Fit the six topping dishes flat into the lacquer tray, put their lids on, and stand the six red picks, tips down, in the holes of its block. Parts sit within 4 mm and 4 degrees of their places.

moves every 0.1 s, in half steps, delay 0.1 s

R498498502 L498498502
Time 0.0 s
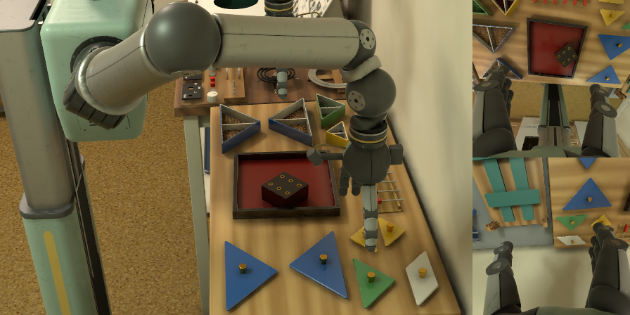C533 R547702500499600500497500600126t500425645i523574647m500574647r477574647e479607477 L520690611501600500502500400126t500576645i523426647m500426647r477426647e496602681

Li500498499r500498499
Li500490495r500490495
Li500486493r500486493
Li500480489r500480489
Li500485491r500485491
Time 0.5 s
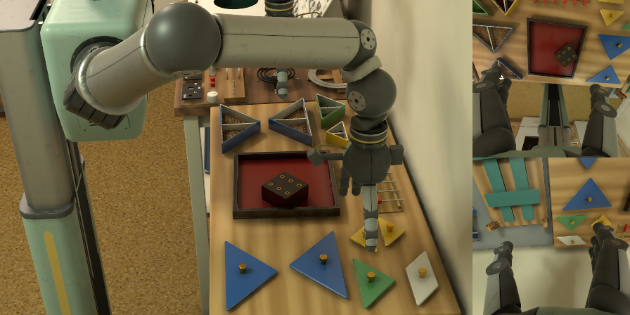C533 R547702500499600500497500600126t500425645i523574647m500574647r477574647e479607477 L520690611501600500502500400126t500576645i523412640m500426647r477412640e496602681

Li500487491r500487491
Li500491493r500491493
hold
hold
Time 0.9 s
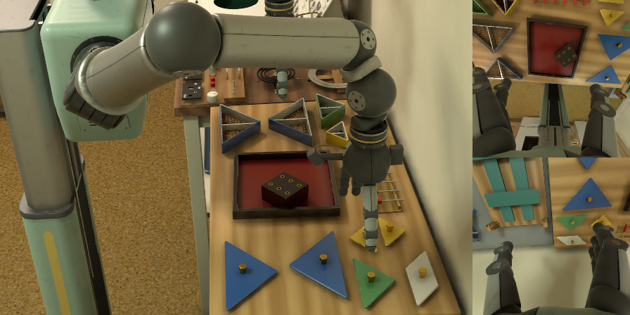C533 R547702500499600500497500600126t500425645i523574647m500574647r477574647e479607477 L520690611501600500502500400126t500576645i523398630m500426647r477398630e496602681

Ri500503499r500503499
Ri500511495r500511495
Ri500517491r500517491
Ri500521487r500521487
Ri500516489r500516489
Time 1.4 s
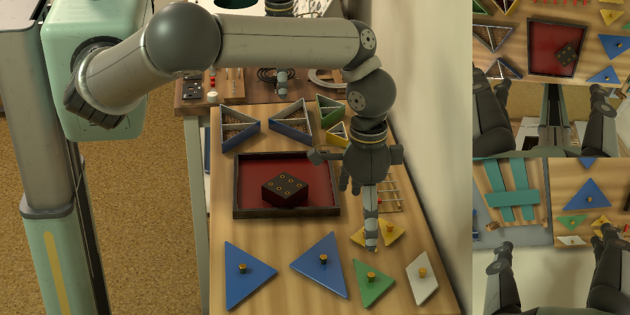C533 R547702500499600500497500600126t500425645i523589639m500574647r477589639e479607477 L520690611501600500502500400126t500576645i523398630m500426647r477398630e496602681

Ri500511492r500511492
Ri500507495r500507495
hold
Ri500502498r500502498
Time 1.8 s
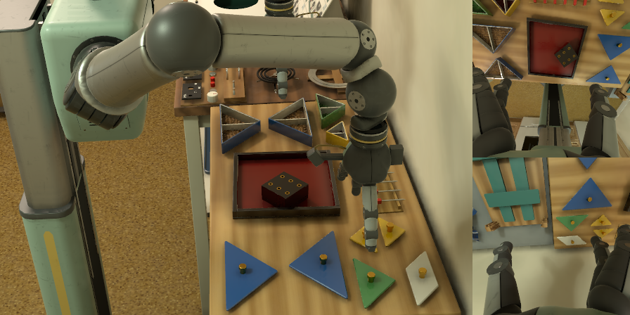C533 R547702500499600500497500600126t500424645i523602630m500574647r477602630e479607477 L520690611501600500502500400126t500576645i523398630m500426647r477398630e496602681

Rt500504500m500496500 L496500504t500496500m500504500
Rt500507500m500493500 L496502506t500493500m500508500e496494500
Rt500510500m500490500 L493508514t500490500m500510500e488488501
Rt500511500m500490500 L487514523502500502500t500490500m500510500e489494509
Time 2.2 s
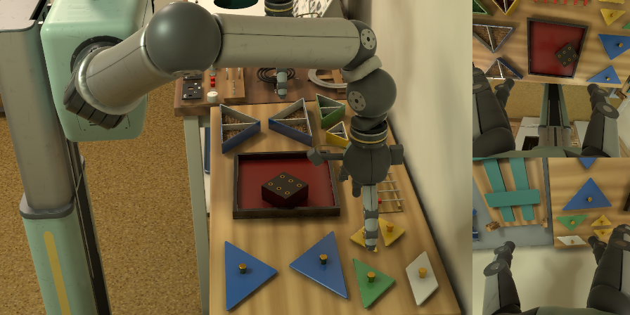C533 R547702500499600500497500600118t500431645i523598633m500566647r477598633e479607477 L519692612501600500502500400117t500569645i523398630m500434647r477398630e495601681

Rt500509500m500490500 L482522537502500504500t500491500m500510500e495506520
Rt500508499m500490499 L477532551504500506500t500492500m500510500
Rt500506499m500489499 L472536563504500508500t500494500m500511500
Rt500506500m500489500 L468536570506500508500t500494499m500511500
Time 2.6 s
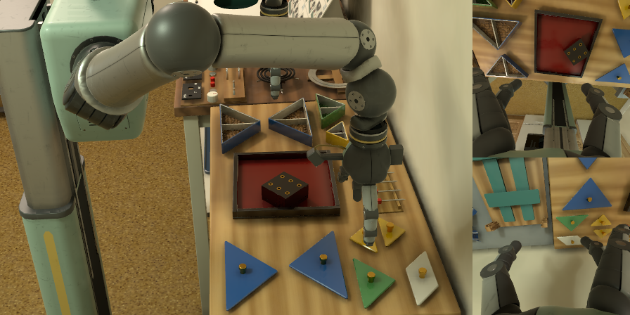C533 R547702500499600500497500600095t500441645i523598633m500553646r477598633e479607477 L515698622496600503502503400095t500559646i523398630m500446647r477398630e494603688

Rt500507500m500489500 L466536572506500508500t500494499m500511500
Rt500508500m500489500 L466536572506500508500t500493499m500511500
Rt500509500m500489500 L466538574506502508500t500492500m500512500e486522543
Rt500509500m500489500 L466538572506502508500t500491500m500512500e484520539
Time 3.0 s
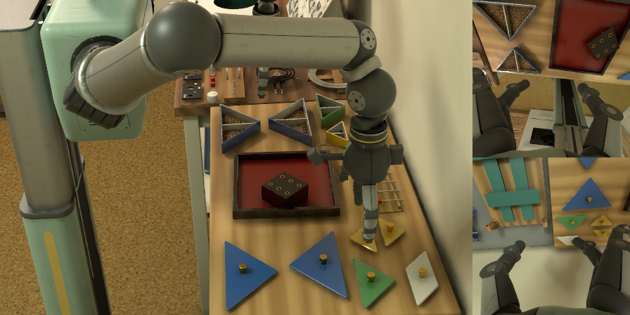C533 R547702500499600500497500600074t500449645i523598633m500540646r477598633e479607477 L508707638490599507501507400075t500552645i523398630m500460647r477398630e491608699

Rt500509500m500488500 L466536572508500508500t500491500m500512500
Rt500509500m500495500 L468536572508500508500t500491500m500512500
Rt500509500m500495500 L468536572506500508500t500491500m500511500
Rt500509500m500497500 L468536572506500508500t500491500m500506500
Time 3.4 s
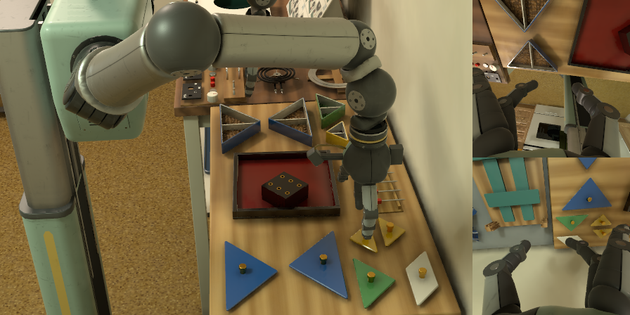C533 R547702500499600500497500600056t500458645i523598633m500531647r477598633e479607477 L501715654483598511500511401051t500542645i523398630m500474647r477398630e486614709

Rt500510500m500497500 L468536568506500508500t500490500m500504500
Rt500501500 L468538566506500506500t500489500e480526531
Rt500510498i500503497m500483496r500503497 L473536555506500506500t500488500
Rt500502499i500505496m500499500r500505496 L480534543t500496499m500507498
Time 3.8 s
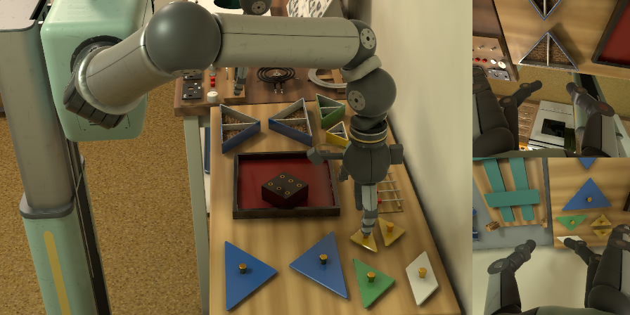C533 R547702500499600500497500600043t500465645i523598633m500525646r477598633e479607477 L494723668477596515500515401036t500531645i523398630m500477647r477398630e482621716

Rt500505500 L486536529504500502500t500486496i500502501m500523491r500502501
Ri500504496r500504496 L491538518502500502500t500498500i500499499m500499500r500499499
Ri500503497r500503497 L496538508t500498500m500497501
Ri500503497r500503497 L498536502t500501501m500487504
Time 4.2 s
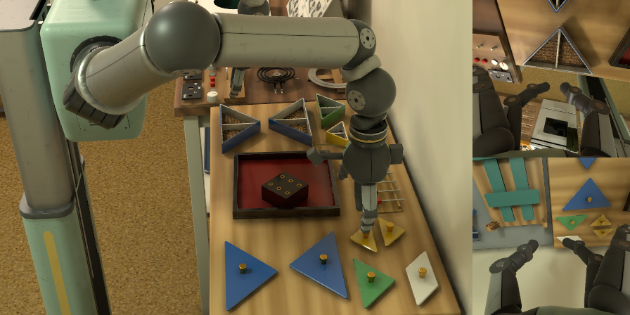C533 R547702500499600500497500600040t500470645i523599632m500527646r477599632e479607477 L493732673475596516499516401023t500525644i523400632m500484645r477400632e483626719

Rm500501500 L498536500
L498534500
L496536500
Ri500504496r500504496 L498536500i500498498r500498498
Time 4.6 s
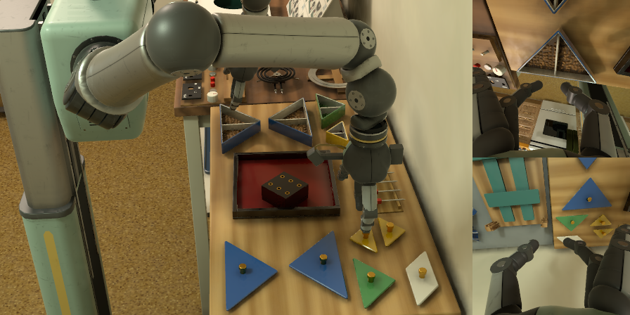C533 R547702500499600500497500600040t500470645i523600631m500528646r477600631e479607477 L492740673475596516499517401029t500525644i523399631m500478646r477399631e486631718

L498534500
L498532500
L498526500
L498516500
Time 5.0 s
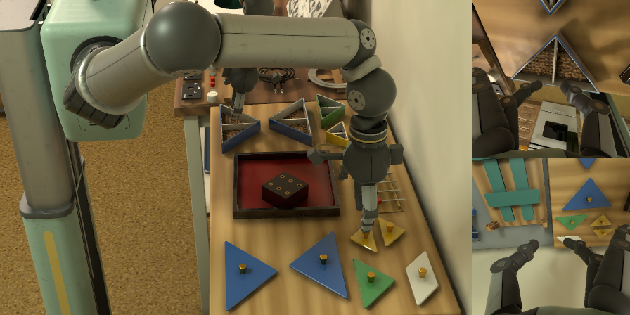C533 R547702500499600500497500600040t500470645i523600631m500528646r477600631e479607477 L493747673476596516499517401030t500525644i523399631m500478647r477399631e490635717

L498508500i500497497
L498502500r500497497
L498500500
hold
hold
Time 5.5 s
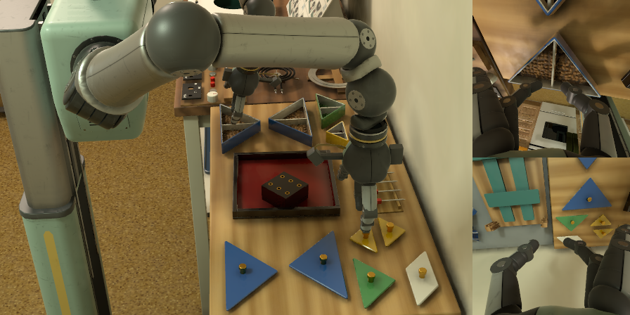C533 R547702500499600500497500600040t500470645i523600631m500528646r477600631e479607477 L493749673476596516499517401030t500525644i523399631m500478647r477399631e490636716

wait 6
R496496502 L496498500
R494496502
hold
hold
hold
hold
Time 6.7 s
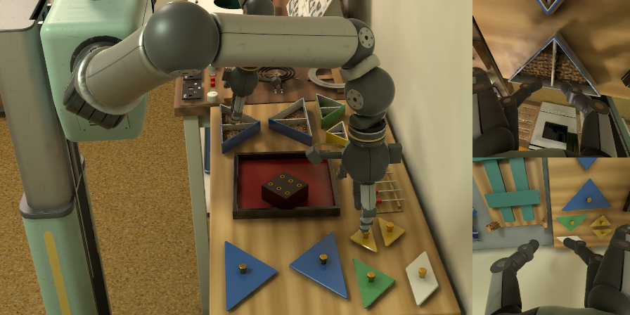C533 R547701500499600500497500600040t500470645i523600631m500528646r477600631e479607477 L492748673476596516499517401030t500525644i523399631m500478647r477399631e490636717

hold
R498498500
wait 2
L498502502i500498498m500502500r500498498
L498508504t500496500m500505500
L498516506500502500500
L498522506m500505500
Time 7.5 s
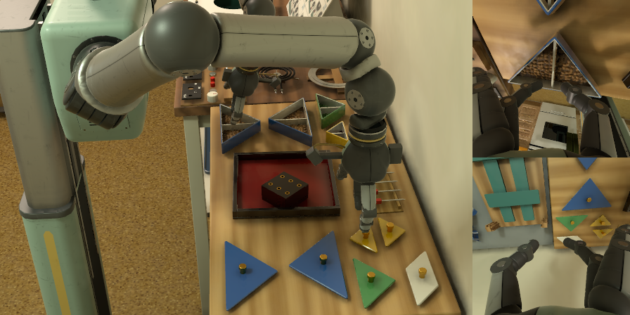C533 R547701500499600500497500600040t500470645i523600631m500528646r477600631e479607477 L492750673476596516499517401025t500523644i523400631m500480647r477400631e490638717

L498526502t500496500m500505500
L500526500m500505500e508528500
L498520500t500496501m500505500e504532502
L498512500t500496501m500505500e502520502
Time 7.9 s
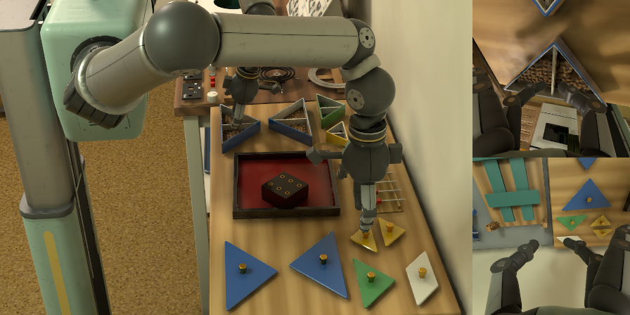C533 R547701500499600500497500600040t500470645i523600631m500528646r477600631e479607477 L492755674476596517498517401016t500519644i523400632m500486647r477400632e491643717

Lt500496500m500505500e502510498
Lt500495500m500505500
Lt500495500m500505500
Lt500495500m500505500
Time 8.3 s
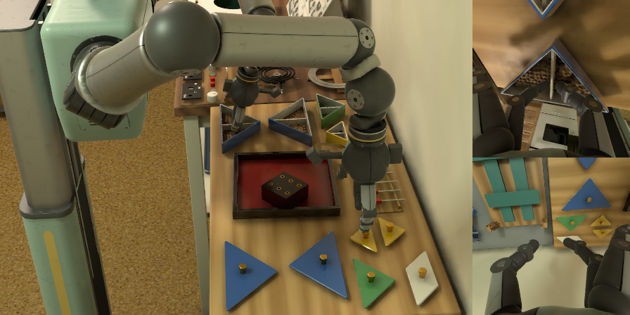C533 R547701500499600500497500600040t500470645i523600631m500528646r477600631e479607477 L492757674476596517498517401006t500515645i523400632m500491647r477400632e491644717

Lt500495500m500501500
Lt500495500
Lt500497498i500498498m500506497r500498498
Lt500493496i500501500m500515493r500501500
Lt500490494i500504503m500522489r500504503
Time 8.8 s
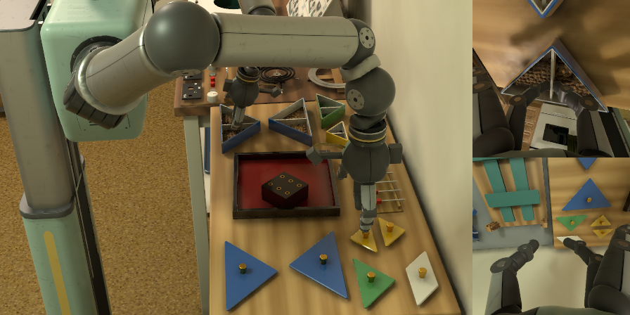C533 R547701500499600500497500600040t500470645i523600631m500528646r477600631e479607477 L492757674476596517498517401001t500511645i523400632m500493647r477401632e491644717

L498498502t500489494i500505504r500505504
L498490500i500504503m500519490r500504503
L498478500t500488495i500503502r500503502
L498454500i500502501r500502501
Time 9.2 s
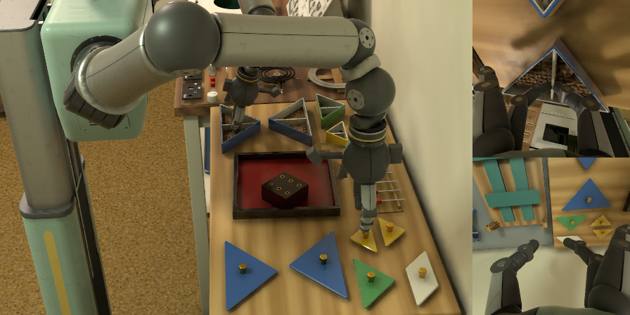C533 R547701500499600500497500600040t500470645i523600631m500528646r477600631e479607477 L492756674476596517498517401000t500511644i523409639m500495646r477409639e491643718

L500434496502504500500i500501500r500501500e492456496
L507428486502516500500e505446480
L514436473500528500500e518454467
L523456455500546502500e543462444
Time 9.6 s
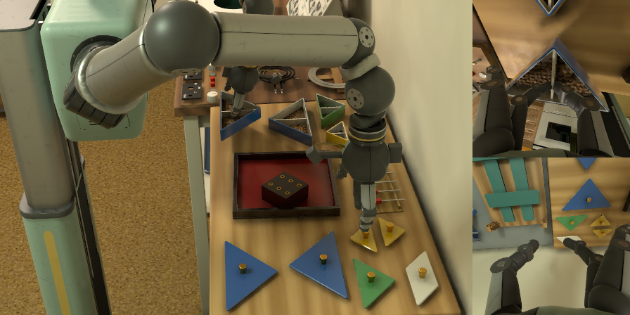C533 R547701500499600500497500600040t500470645i523600631m500528646r477600631e479607477 L494742672478596519490517402000t500511644i523415643m500495646r477415643e490633715

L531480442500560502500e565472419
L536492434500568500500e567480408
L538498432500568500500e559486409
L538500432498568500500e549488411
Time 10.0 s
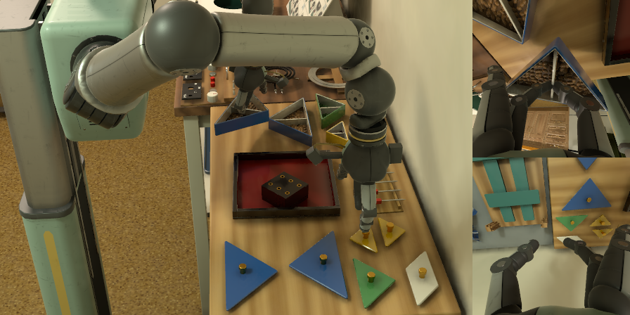C533 R547702500499600500497500600040t500470645i523600631m500528646r477600631e479607477 L501738659488595527448517416000t500509644i523416643m500498645r477416643e504628696

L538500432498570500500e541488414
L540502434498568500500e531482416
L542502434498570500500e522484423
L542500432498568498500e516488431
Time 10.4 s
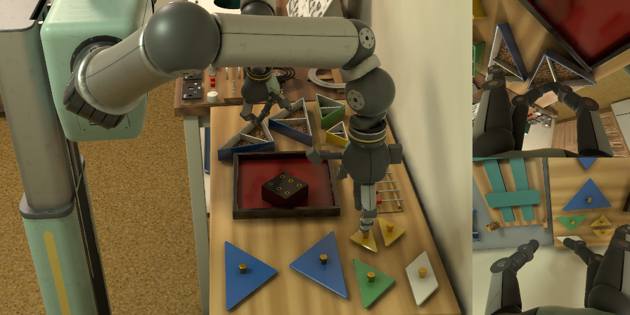C533 R547702500499600500497500600040t500470645i523600631m500528646r477600631e479607477 L511739644502595530413516454000t500509644i523416643m500497645r477416643e511624678

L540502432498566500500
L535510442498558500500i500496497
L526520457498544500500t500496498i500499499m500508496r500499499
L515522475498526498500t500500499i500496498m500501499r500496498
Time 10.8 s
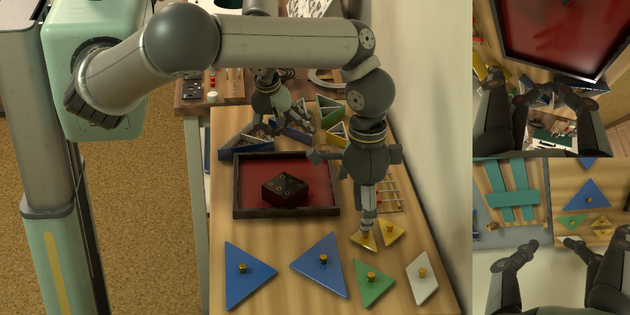C533 R547702500499600500497500600040t500470645i523600631m500528646r477600631e479607477 L520740629515596525401516498000t500509644i523416643m500497645r477416643e514625666

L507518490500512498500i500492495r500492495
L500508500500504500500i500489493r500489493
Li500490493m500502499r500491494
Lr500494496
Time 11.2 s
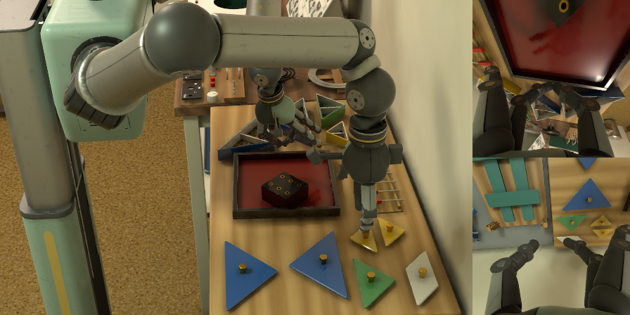C533 R547702500499600500497500600040t500470645i523600631m500528646r477600631e479607477 L522744627518596524402516507000t500511644i523410639m500496645r477409639e515627665

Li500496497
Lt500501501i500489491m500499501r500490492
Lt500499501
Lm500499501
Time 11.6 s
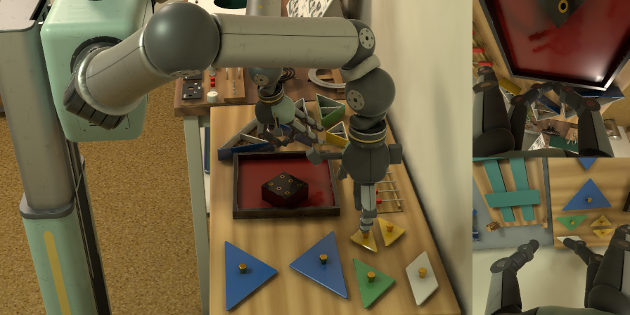C533 R547702500499600500497500600040t500470645i523600631m500528646r477600631e479607477 L522744627518596524402516507000t500512644i523403634m500495646r477403634e515627665

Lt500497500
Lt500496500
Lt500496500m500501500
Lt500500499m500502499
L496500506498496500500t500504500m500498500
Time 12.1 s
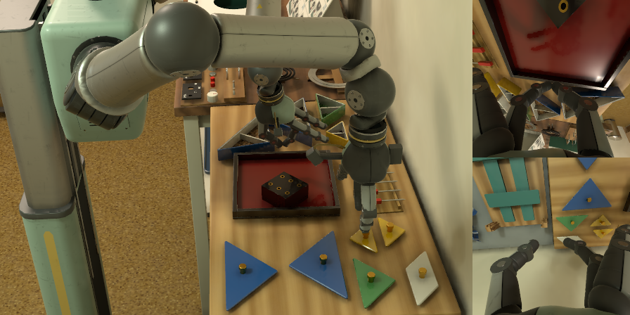C533 R547702500499600500497500600040t500470645i523600631m500528646r477600631e479607477 L522744627518596524402516507000t500509645i523397629m500494647r477399631e515627665

L491500512498490500500t500510500m500490500
L483498525498478500500t500513500m500484500
L474498541496462502500t500512500m500486500
L467498554496448502500
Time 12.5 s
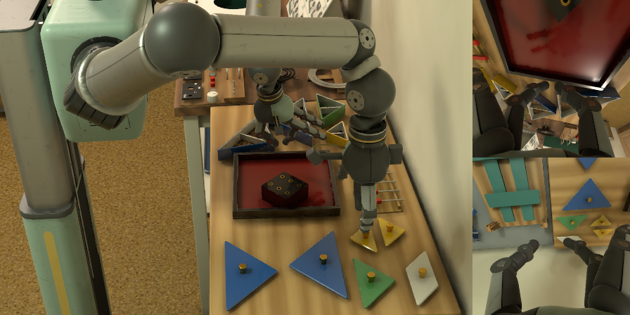C533 R547702500499600500497500600040t500470645i523600631m500528646r477600631e479607477 L519744631514596524401516494017t500519645i523397629m500484647r477399631e514627671

L462500564498440502500t500504500
L458500568500438502500
L458500568500436500500e479504561
L460502564504438500500
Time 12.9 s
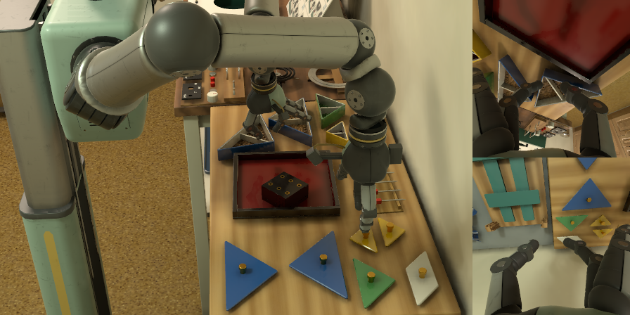C533 R547702500499600500497500600040t500470645i523600631m500528646r477600631e479607477 L511744645502597526414515451028t500524645i523397629m500478647r477399631e510629685

L465508558504444500500
L471520546504456500500
L480528531504470500500
L489524515504484500500
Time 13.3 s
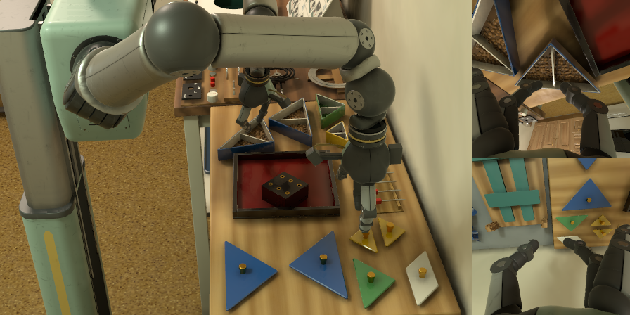C533 R547701500499600500497500600040t500470645i523600631m500528646r477600631e479607477 L504747656492596527439516423029t500524645i523397629m500478647r477399631e507633694

L496514506
L496504502500500500500
L498500500
hold
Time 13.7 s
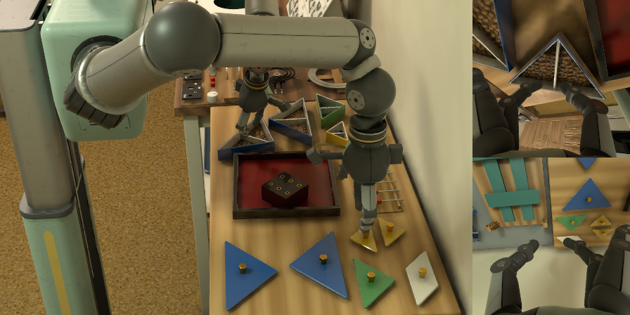C533 R547702500499600500497500600040t500470645i523600631m500528646r477600631e479607477 L503750657490596528442517420029t500524645i523397629m500478647r477399631e508635694

hold
hold
L498502500t500496500m500504500
L498506500t500495500m500506500
